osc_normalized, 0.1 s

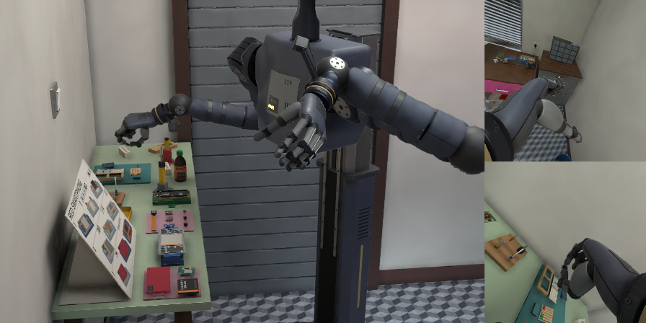R 310 -589 149, 27 -40 -87, 88 -27 40, 3, tips 18 33 106, 18 59 108, 6 43 69, -10 41 61, -21 40 55. L 445 410 465, 81 -19 -56, -25 -97 -2, 96, tips 15 12 123, 21 -106 124, 4 -106 125, -13 -107 122, -28 -104 102. Base. Camera 1118 1365 872, -51 -79 -35, -84 54 0

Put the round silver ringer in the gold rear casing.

[0.007, 0.142, 0.016, 0.034, -0.003, 0.009, 0.99, 0.000, 0.000, 0.000, 0.000, 0.000, 0.000, 0.000, 0.000, 0.000, 0.000, 0.000, 0.000, 0.000, 0.000, 0.000, 0.000, 0.000, 0.000, 0.000, 0.000, 0.000, -1.00, 0.000, 0.000, 0.000, 0.000, 0.000, 0.000, 0.000, 0.000, 0.000, 0.000, 0.000, 0.000, 0.000, 0.000, 0.000, 0.000, 0.000, 0.000]
